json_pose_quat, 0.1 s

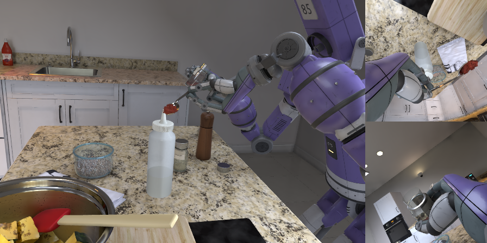R 500 -146 1192, 50 86 -5, 76 -41 50, 39, tips 16 19 124, 24 73 125, 7 74 125, -10 43 56. L 574 200 1216, 90 -44 -2, 8 12 99, 0, tips 14 -41 124, 23 -53 125, 6 -53 125, -10 -43 56. Camera 697 848 1353, -15 -94 -30, -99 13 8
{"right": {"position": [0.500, -0.146, 1.192], "rotation": [0.177, -0.512, -0.511, -0.667], "gripper": 0.039, "thumb": [0.016, 0.019, 0.124], "index": [0.024, 0.073, 0.125], "middle": [0.007, 0.074, 0.125], "ring": [-0.010, 0.043, 0.056]}, "left": {"position": [0.574, 0.200, 1.216], "rotation": [0.620, 0.576, 0.419, 0.329], "gripper": 0.000, "thumb": [0.014, -0.041, 0.124], "index": [0.023, -0.053, 0.125], "middle": [0.006, -0.053, 0.125], "ring": [-0.010, -0.043, 0.056]}}

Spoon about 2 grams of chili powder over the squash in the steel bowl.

{"right": {"position": [0.504, -0.152, 1.184], "rotation": [0.192, -0.539, -0.510, -0.642], "gripper": 0.024, "thumb": [0.021, 0.063, 0.106], "index": [0.021, 0.050, 0.118], "middle": [0.005, 0.051, 0.116], "ring": [-0.010, 0.042, 0.056]}, "left": {"position": [0.606, 0.233, 1.209], "rotation": [0.604, 0.551, 0.447, 0.362], "thumb": [0.016, -0.049, 0.121], "index": [0.022, -0.047, 0.123], "middle": [0.005, -0.050, 0.122], "ring": [-0.010, -0.042, 0.056]}}
